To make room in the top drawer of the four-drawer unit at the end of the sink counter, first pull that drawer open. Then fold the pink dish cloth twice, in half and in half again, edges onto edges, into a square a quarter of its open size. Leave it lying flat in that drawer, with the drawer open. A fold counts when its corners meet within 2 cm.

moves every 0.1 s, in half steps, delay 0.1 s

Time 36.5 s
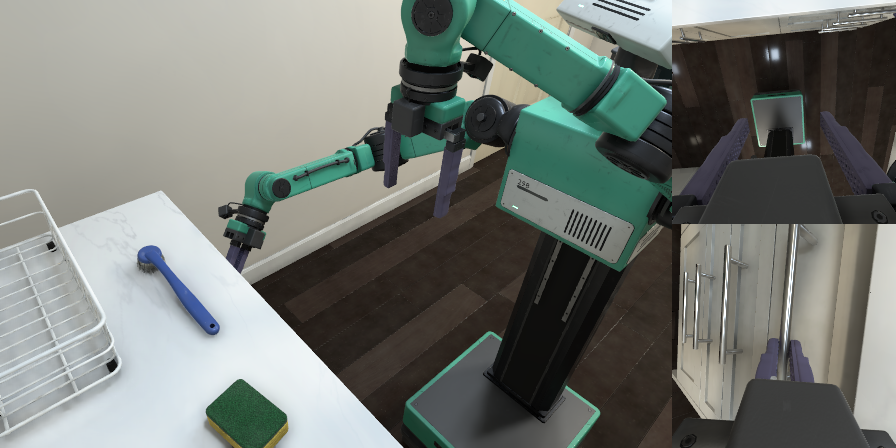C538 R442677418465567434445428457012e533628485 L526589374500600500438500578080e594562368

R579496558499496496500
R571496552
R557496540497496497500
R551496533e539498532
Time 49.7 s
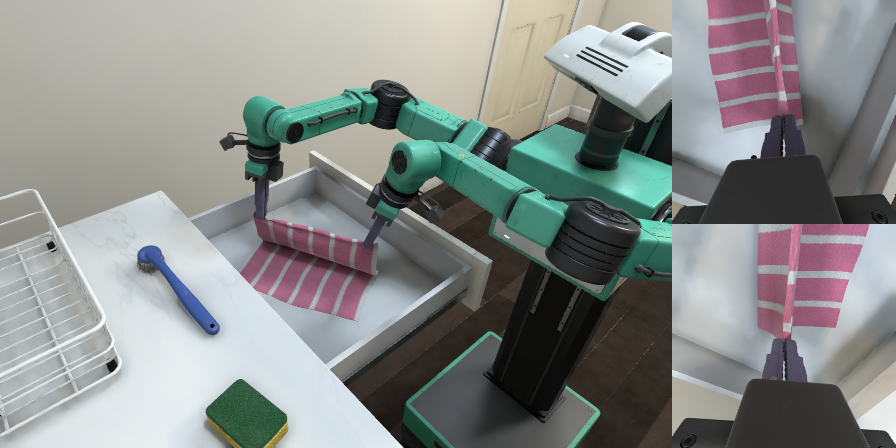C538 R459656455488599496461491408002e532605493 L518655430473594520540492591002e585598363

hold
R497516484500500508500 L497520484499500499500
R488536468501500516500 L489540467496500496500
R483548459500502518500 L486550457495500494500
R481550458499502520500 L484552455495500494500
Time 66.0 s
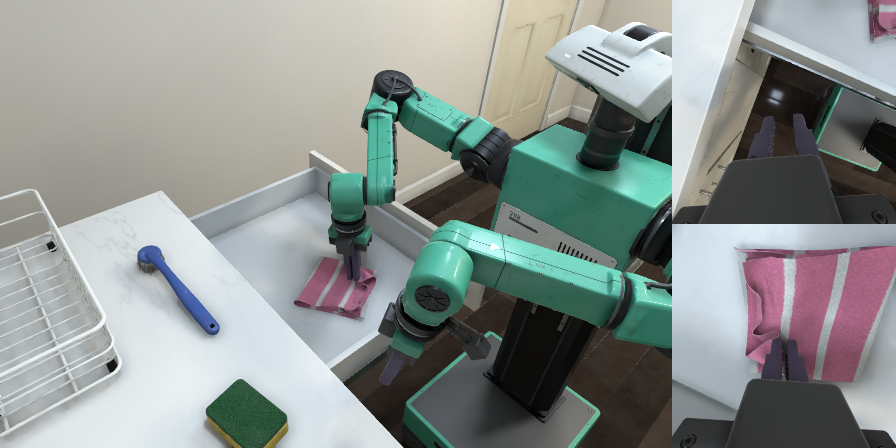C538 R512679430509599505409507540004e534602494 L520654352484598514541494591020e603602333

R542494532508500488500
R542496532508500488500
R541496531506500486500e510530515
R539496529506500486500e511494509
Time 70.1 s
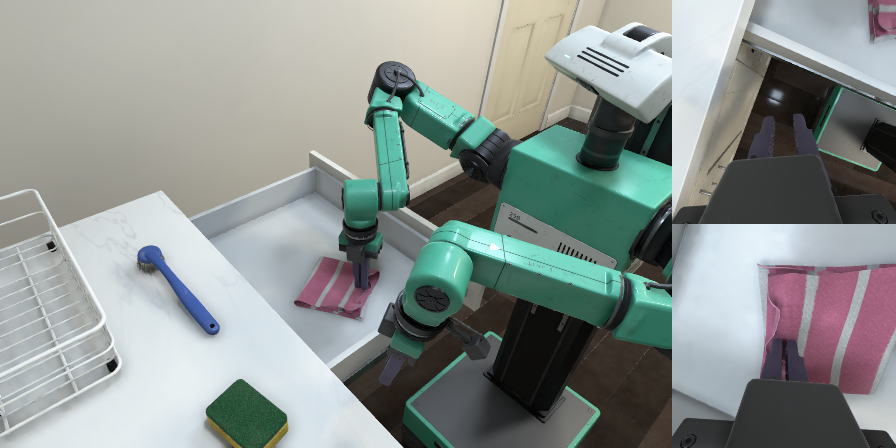C538 R516681424506600502408505540003e533595490 L520654352484598514541494591020e603602333

R523496525503500492500
R521496527503500492500
R520496528503502492500
R518496529503500492500
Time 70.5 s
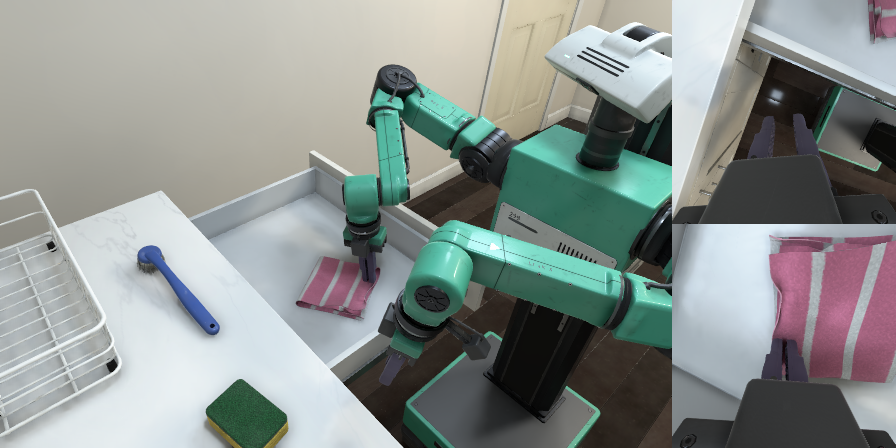C538 R520681429513599504409510540003e535598495 L520654352484598514541494591020e603602333

R518494529503500492500
R518494529505500490500
R517492528503500492500
R510474518
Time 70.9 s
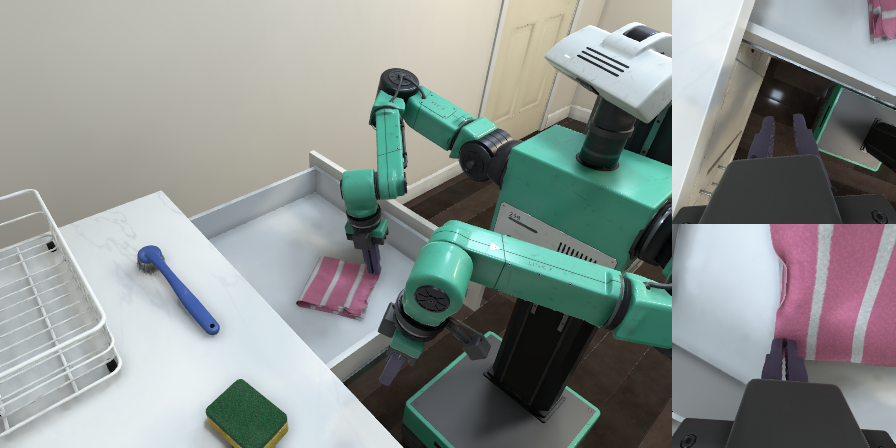C538 R524680435520598506410516541003e538601499 L520654352484598514541494591020e603602333

R503454503
R484448482501500507500e492496491
R467456463496500514500e481496479
R453470448495500518500e478478466
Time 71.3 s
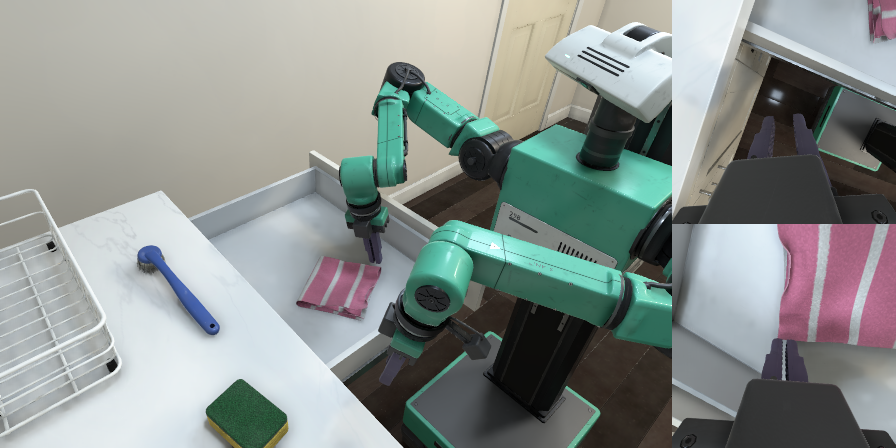C538 R523672435519598506410515541003e540598499 L520654352484598514541494591020e603602333

R449482443495500521500e480462456
R455488446493500519500e484462458
R463490455493500517500
R477492475495500510500
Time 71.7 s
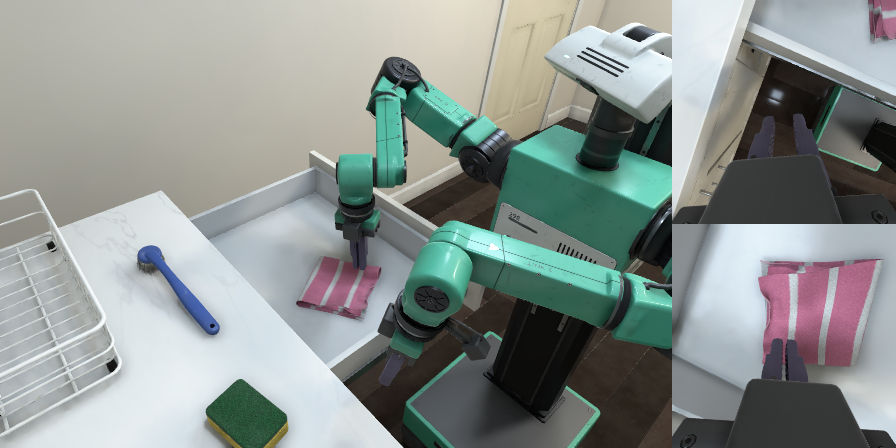C538 R513668424506600503409504540003e535592491 L520654352484598514541494591020e603602333

hold
hold
R503500500499500501500
hold
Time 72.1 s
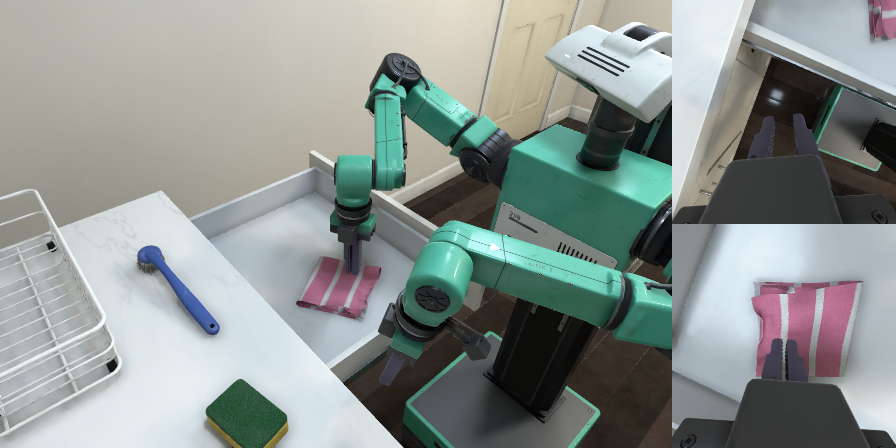C538 R510667421502600501408502540003e535590489 L520654352484598514541494591020e603602333

R503498500
R504502502
R518526505
R531552510
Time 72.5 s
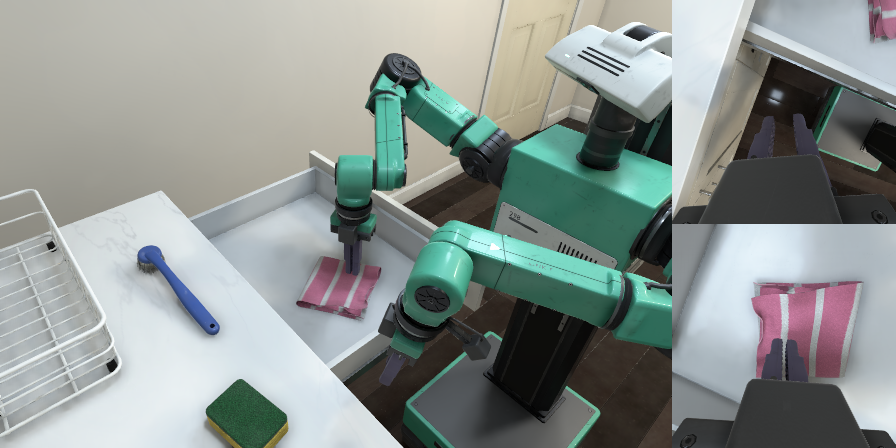C538 R510667421502600500408501540003e535590489 L520654352484598514541494591020e603602333

R529564509
R521558503
R515534490499500501500
R513510475496500501500
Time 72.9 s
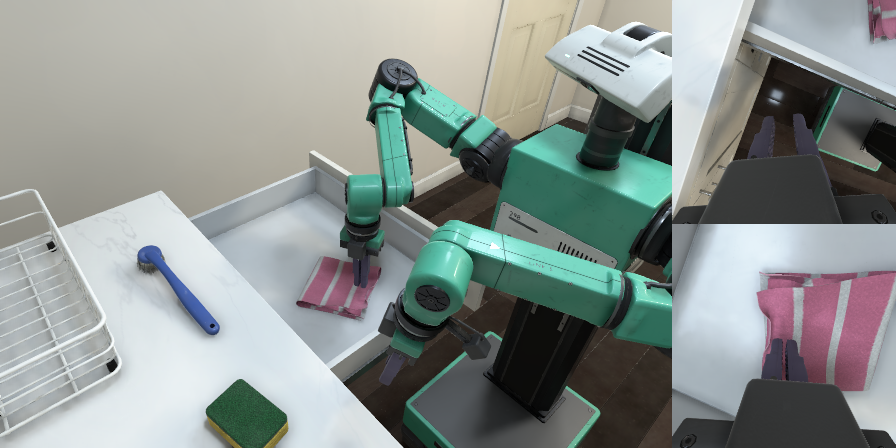C538 R515680423502600500408501540003e533594490 L520654352484598514541494591020e603602333

R509498468
R502498466496500501500
R496498466496500501500
R492496467496500501500
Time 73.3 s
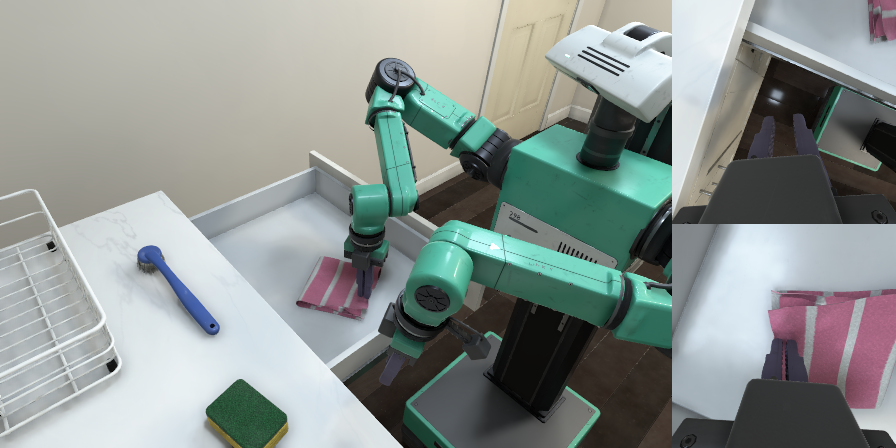C538 R516681416501600498408502540003e531591484 L520654352484598514541494591020e603602333

R489494467496500501500
R486494467494500500500
R486494469
R489490472497500500518
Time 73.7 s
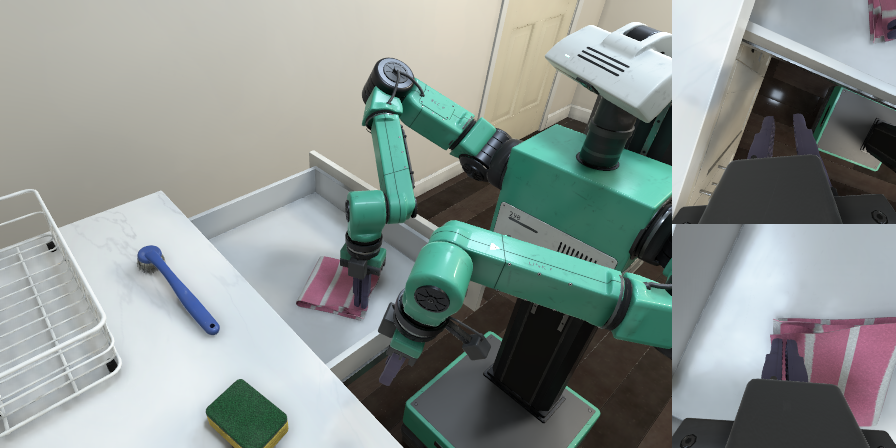C538 R513681409501600495408503540003e529589478 L520654352484598514541494591020e603602333

R494466484
R497436500499500501540
R496416525501500501500
R496412547506500500525
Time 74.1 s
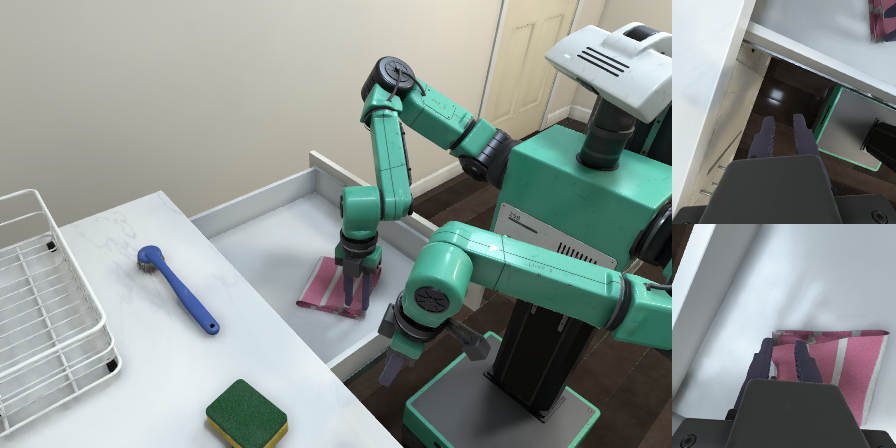C538 R511674406501600494408503540039e530588477 L520654352484598514541494591020e603602333

R492412558507500499500
R491416562509500498516
R491426559509500498500
R493438549507500499500
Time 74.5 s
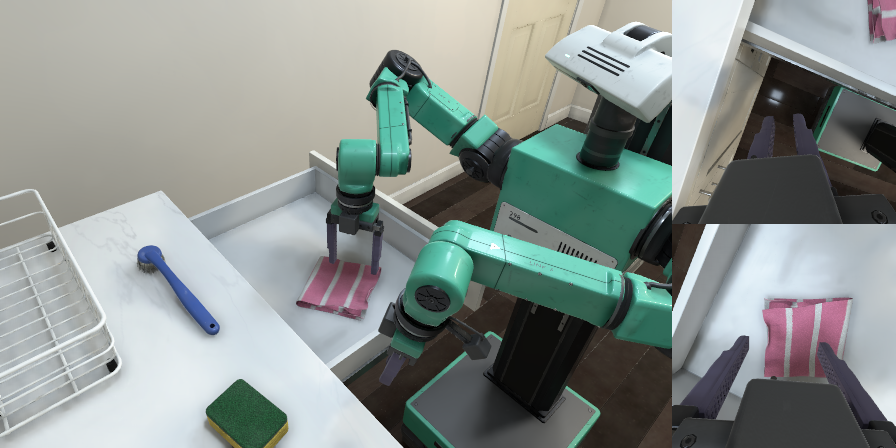C538 R509655417501600497408502540080e535588488 L520654352484598514541494591020e603602333

R497462530
hold
R503498503
hold
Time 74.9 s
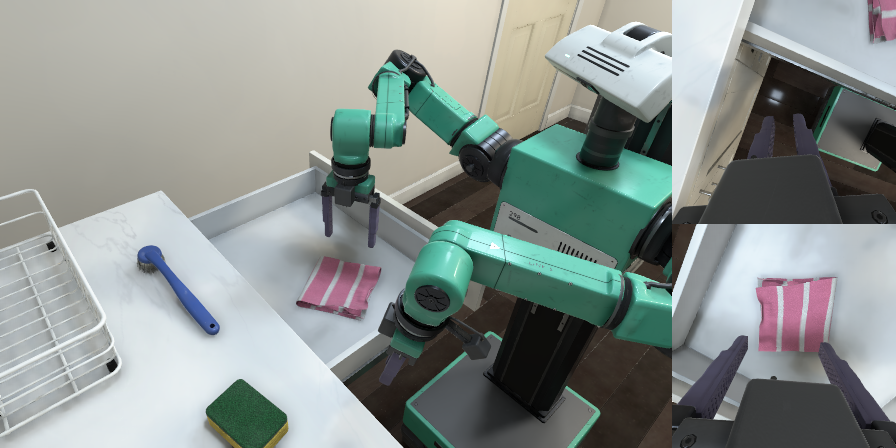C538 R508647423501600499408501540080e537589492 L520654352484598514541494591020e603602333

R506504500500500500481
R514528495
R526558487501500501460
R534582484500500503461
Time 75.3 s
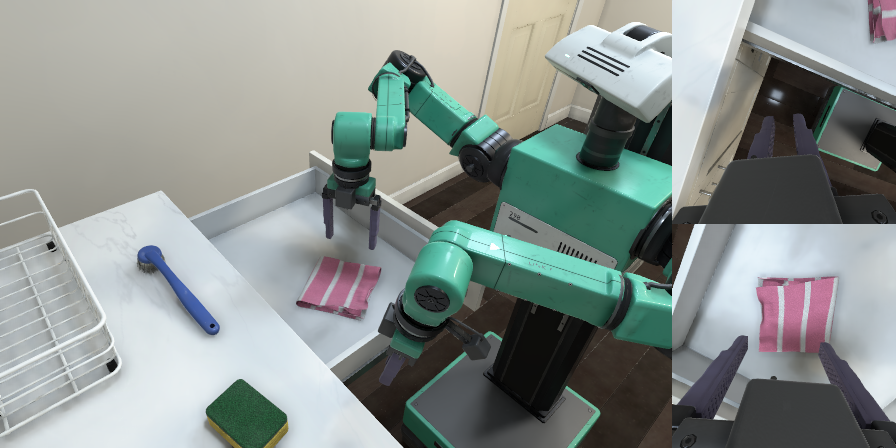C538 R509650423502600500408501540075e537590492 L520654352484598514541494591020e603602333

R538592482499500501474
R537596481499500501500
R532596485
R520580490
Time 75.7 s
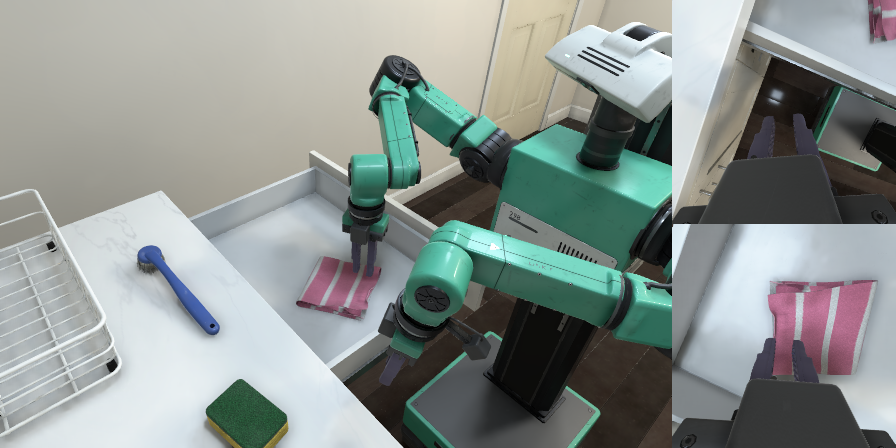C538 R516669419501600500408500540018e534592489 L520654352484598514541494591020e603602333

R509558498
R503530500
hold
R503498500499500501500
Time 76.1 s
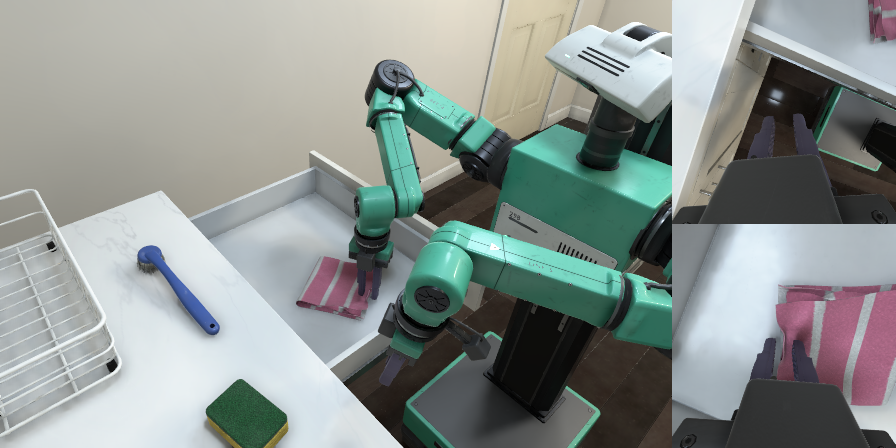C538 R518682418500600500408500540018e531593485 L520654352484598514541494591020e603602333

R503498500499500501491
R500498500
hold
hold
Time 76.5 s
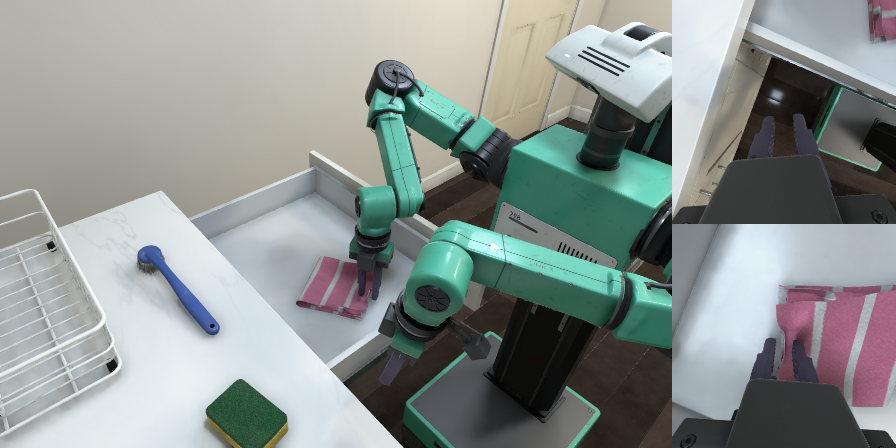C538 R518682418500600500408500540014e531593486 L520654352484598514541494591020e603602333

hold
R501498501500500500491
hold
hold
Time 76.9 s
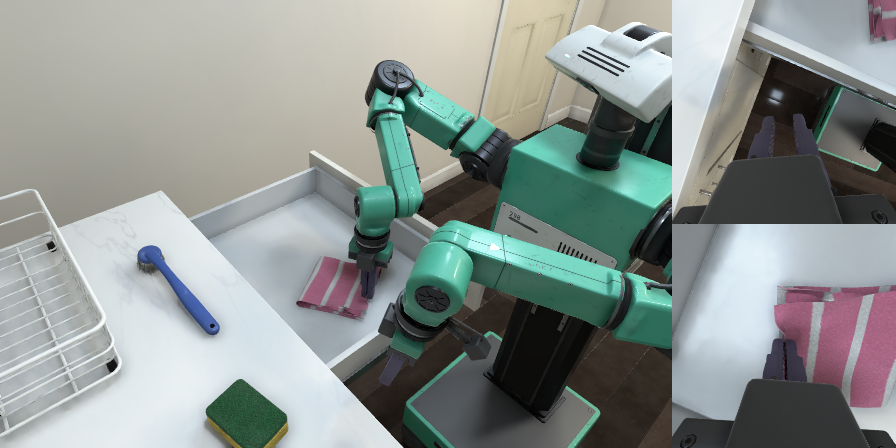C538 R518682418500600500408500540002e531593486 L520654352484598514541494591020e603602333

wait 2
R500498500
R499496499
R498494494
R496494493
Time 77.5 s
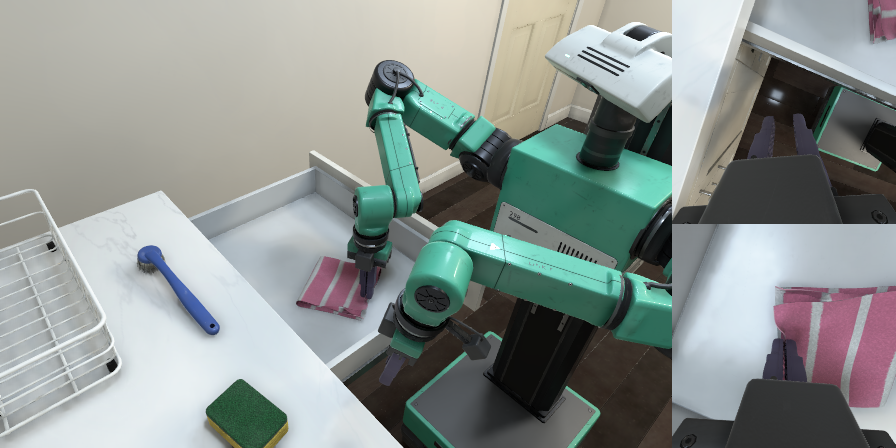C538 R518682418500600500408500540002e531593486 L520654352484598514541494591020e603602333

R492496491
R493498493
R498502494
hold
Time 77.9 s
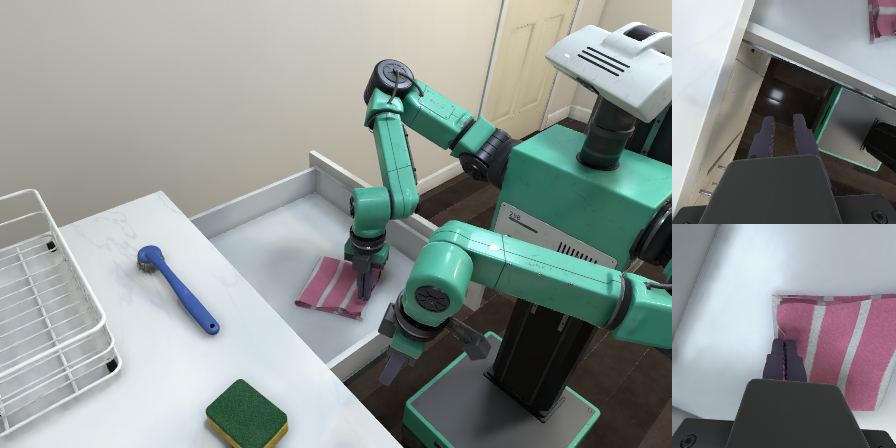C538 R516682416500600500408500540002e531592484 L520654352484598514541494591020e603602333

hold
R501498499
hold
hold
hold
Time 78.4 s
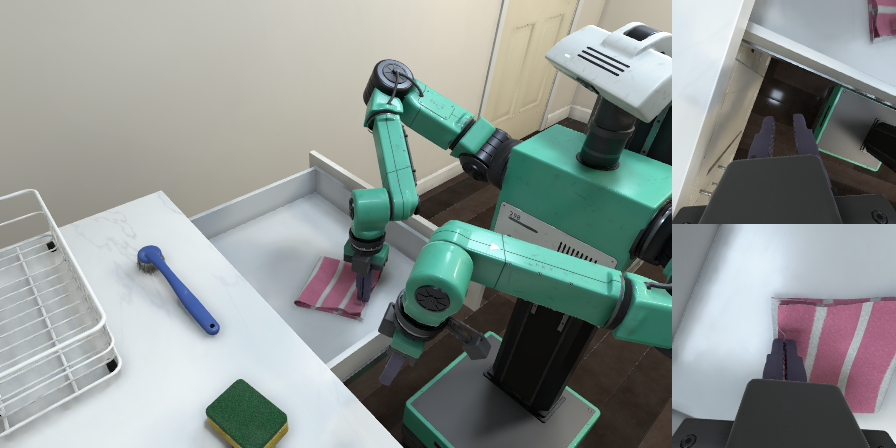C538 R516682416500600500408500540002e530592483 L520654352484598514541494591020e603602333

R503498500500500500510
R501500499500500500516
R501498499
R504498499500500500506
R504494499
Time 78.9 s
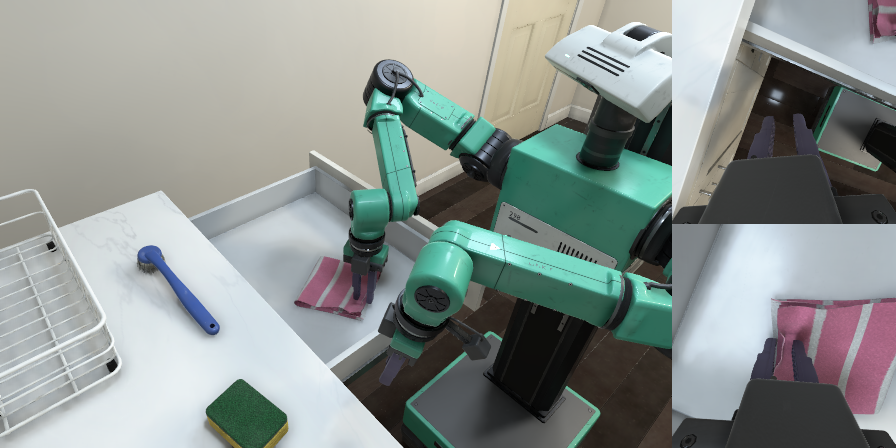C538 R516682415500600500408500540019e530592482 L520654352484598514541494591020e603602333

R503488500500500500505
R501464501
R500436503501500501518
R494414511
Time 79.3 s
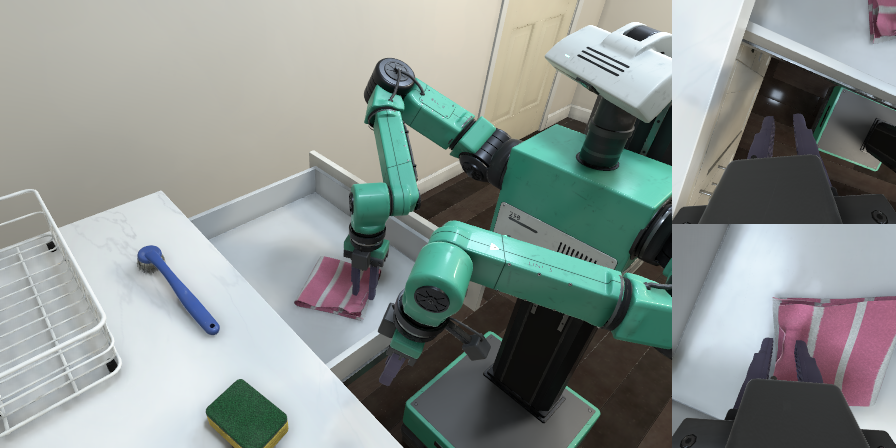C538 R516677415500600500408500540038e531591484 L520654352484598514541494591020e603602333

R483404520500500500522
R477400526
R476402530501500499516
R479414527
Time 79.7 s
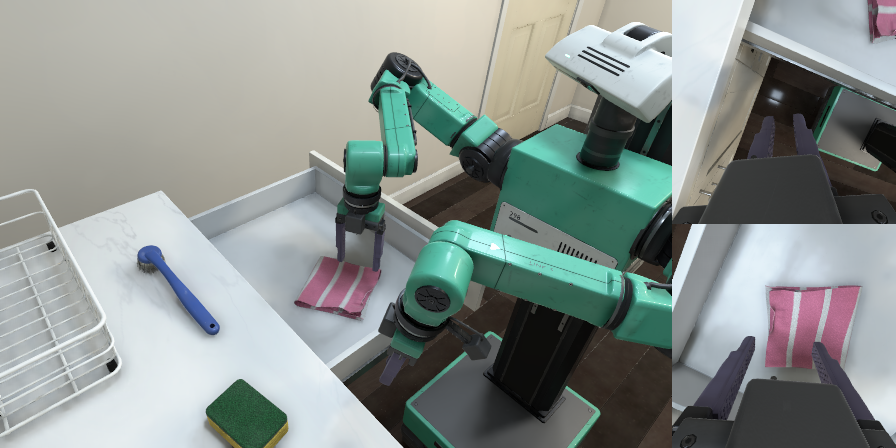C538 R512657419500600499408500540077e536590490 L520654352484598514541494591020e603602333

R482428522
R489456512
hold
R501496501
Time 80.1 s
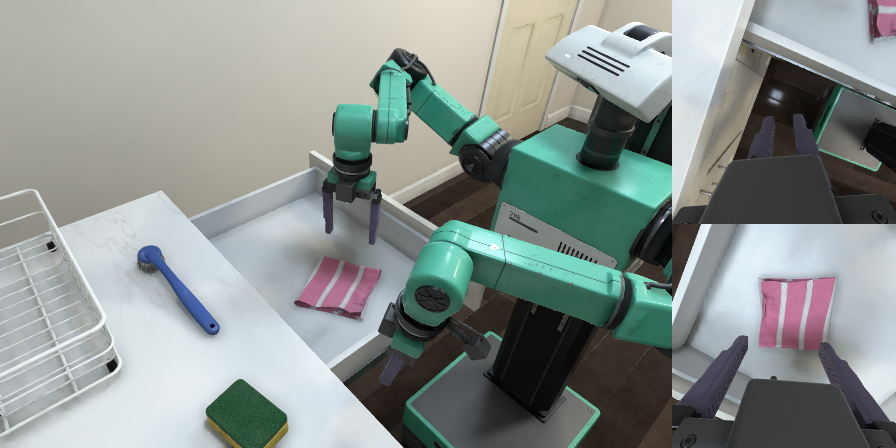C538 R508645423500600499408501540080e538589492 L520654352484598514541494591020e603602333

hold
R503504500500500500478
R506532495
R508562488499500501460
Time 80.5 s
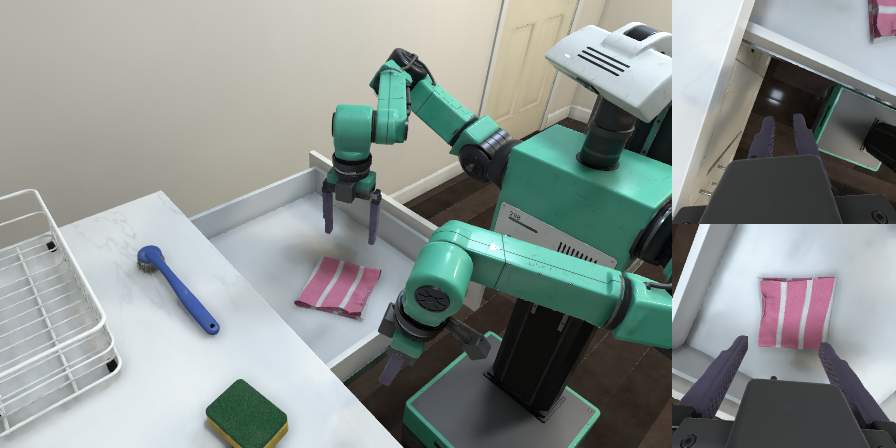C538 R508646423500600500408501540075e538588492 L520654352484598514541494591020e603602333

R511586482499500501467e481518488
R512598481500500500467e477518483
R514602482
R512600484
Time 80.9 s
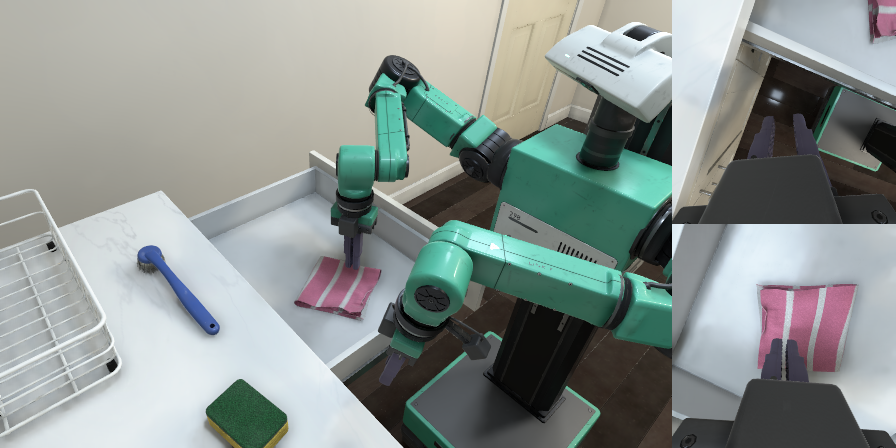C538 R510665419501600500408501540004e535591490 L520654352484598514541494591020e603602333

R511584488
R510564494
R516536491
R521512487
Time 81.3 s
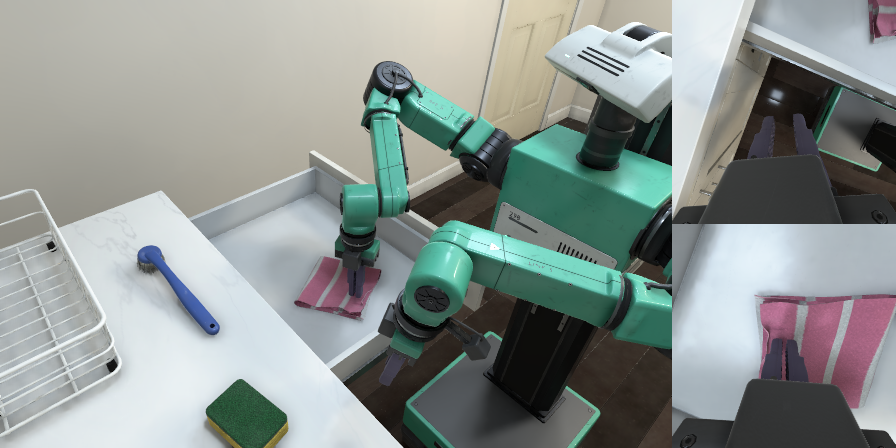C538 R512681417501600500408501540004e531593484 L520654352484598514541494591020e603602333

R522500486
R521498487
R513500491
R507502496
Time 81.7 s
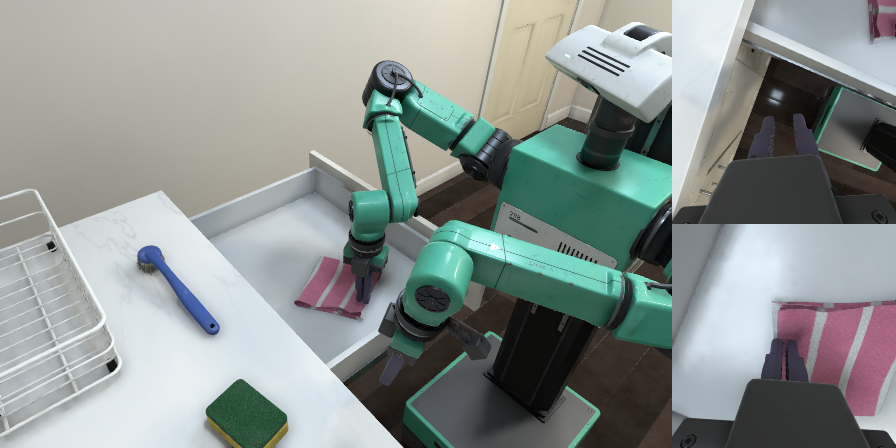C538 R516682414500600500408500540004e530592482 L520654352484598514541494591020e603602333

hold
R501498499
R500492497
R499486493
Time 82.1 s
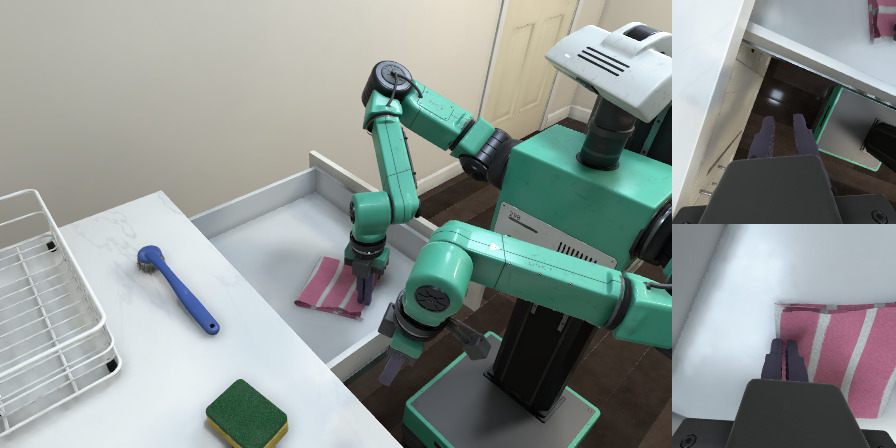C538 R516682414500600500408501540004e529592481 L520654352484598514541494591020e603602333

R493486480
R488492468
R489498467
R492504473
